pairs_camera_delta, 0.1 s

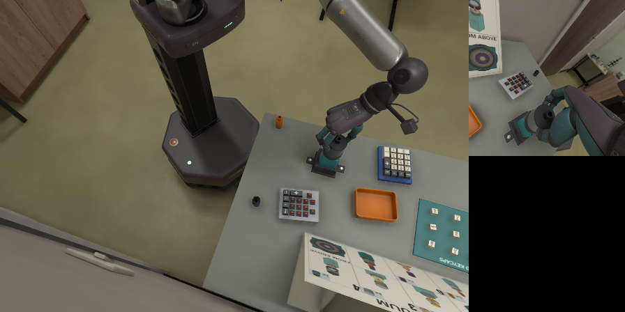R 278 -38 818, 8 46 88, -98 22 -3, 44, tips 14 17 124, 25 76 125, 6 75 125, -10 43 56, -22 42 51. Base. Camera 891, -7 -44 -89

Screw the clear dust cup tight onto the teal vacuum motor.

position x=+0 y=+0 z=+1 rotation rx=+1.7 ry=+6.1 rz=+13.0 grip=-14 thumb thumb_x=+2 thumb_y=+12 thumb_z=-2 index index_x=-1 index_y=-6 index_z=-1 middle middle_x=+0 middle_y=-5 middle_z=-1 ring ring_x=+0 ring_y=+0 ring_z=+0 little little_x=+0 little_y=+0 little_z=+0 | base forward=+0 left=+0 turn_left=+0.0
